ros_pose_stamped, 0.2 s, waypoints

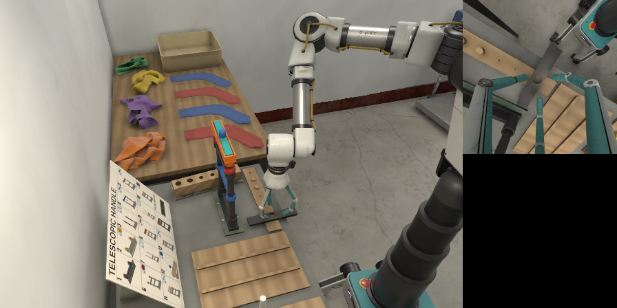R 483 -154 54, -1 0 -100, -18 98 0, 62, tips 0 -37 200, 32 19 200, -32 19 200. Base. Camera 681 567 951, -5 -76 -65, -100 9 -2
pose: {position: {x: 0.4831, y: -0.1538, z: 0.0542}, orientation: {x: 0.093, y: -0.996, z: -0.001, w: 0.007}}
gripper: {position: 0.0618}
thumb: {thumb_x: 0.0000, thumb_y: -0.0373, thumb_z: 0.1998}
index: {index_x: 0.0322, index_y: 0.0189, index_z: 0.1997}
middle: {middle_x: -0.0324, middle_y: 0.0186, middle_z: 0.1996}
base: {forward: 0.0000, left: 0.0000, turn_left: 0.000}

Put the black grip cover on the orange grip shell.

pose: {position: {x: 0.4831, y: -0.1538, z: 0.0502}, orientation: {x: 0.092, y: -0.996, z: -0.001, w: 0.005}}
gripper: {position: 0.0616}
thumb: {thumb_x: 0.0000, thumb_y: -0.0375, thumb_z: 0.1998}
index: {index_x: 0.0320, index_y: 0.0185, index_z: 0.1996}
middle: {middle_x: -0.0325, middle_y: 0.0192, middle_z: 0.1997}
base: {forward: 0.0000, left: -0.0008, turn_left: 0.000}
